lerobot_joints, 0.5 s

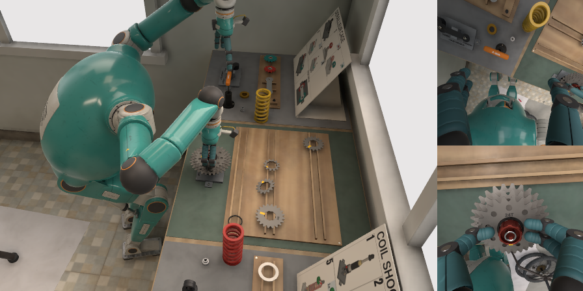R joints 125 122 -65 136 -60 99 -24, 324 -352 67, -2 -1 -100, -33 -94 1, 44, tips 0 -32 129, 12 29 131, -12 30 131. L joints 157 33 -66 71 -62 115 -8, 437 -53 251, 0 0 -100, 0 -100 0, 126, tips 0 75 145, 12 -74 147, -12 -74 147. Torso joints 259. Base. Camera 162 -1197 958, 16 70 -70, 98 -22 0
{"right_j1.pos": 125.2, "right_j2.pos": 122.4, "right_j3.pos": -65.1, "right_j4.pos": 136.2, "right_j5.pos": -60.0, "right_j6.pos": 98.8, "right_j7.pos": -24.3, "right_grip.pos": 35, "right_thumb_x.pos": 0.0, "right_thumb_y.pos": -32.2, "right_thumb_z.pos": 129.3, "right_index_x.pos": 11.5, "right_index_y.pos": 28.8, "right_index_z.pos": 130.7, "right_middle_x.pos": -11.5, "right_middle_y.pos": 29.8, "right_middle_z.pos": 130.8, "left_j1.pos": 156.6, "left_j2.pos": 33.4, "left_j3.pos": -65.6, "left_j4.pos": 70.9, "left_j5.pos": -62.3, "left_j6.pos": 114.8, "left_j7.pos": -8.0, "left_grip.pos": 100, "left_thumb_x.pos": 0.0, "left_thumb_y.pos": 75.1, "left_thumb_z.pos": 145.4, "left_index_x.pos": 11.5, "left_index_y.pos": -74.1, "left_index_z.pos": 146.5, "left_middle_x.pos": -11.5, "left_middle_y.pos": -74.1, "left_middle_z.pos": 146.5, "t1.pos": 259.2, "forward.pos": 0.0, "left.pos": 0.0, "turn_left.pos": 0.0}

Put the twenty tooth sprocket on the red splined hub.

{"right_j1.pos": 125.7, "right_j2.pos": 122.0, "right_j3.pos": -62.7, "right_j4.pos": 130.4, "right_j5.pos": -58.9, "right_j6.pos": 103.6, "right_j7.pos": -28.0, "right_grip.pos": 32, "right_thumb_x.pos": 0.0, "right_thumb_y.pos": -30.4, "right_thumb_z.pos": 129.3, "right_index_x.pos": 11.5, "right_index_y.pos": 27.4, "right_index_z.pos": 129.8, "right_middle_x.pos": -11.5, "right_middle_y.pos": 27.2, "right_middle_z.pos": 129.8, "left_j1.pos": 156.6, "left_j2.pos": 33.3, "left_j3.pos": -65.6, "left_j4.pos": 70.8, "left_j5.pos": -62.3, "left_j6.pos": 114.8, "left_j7.pos": -8.0, "left_grip.pos": 100, "left_thumb_x.pos": 0.0, "left_thumb_y.pos": 75.1, "left_thumb_z.pos": 145.4, "left_index_x.pos": 11.5, "left_index_y.pos": -74.1, "left_index_z.pos": 146.5, "left_middle_x.pos": -11.5, "left_middle_y.pos": -74.1, "left_middle_z.pos": 146.5, "t1.pos": 259.2, "forward.pos": 0.0, "left.pos": 0.0, "turn_left.pos": 0.0}
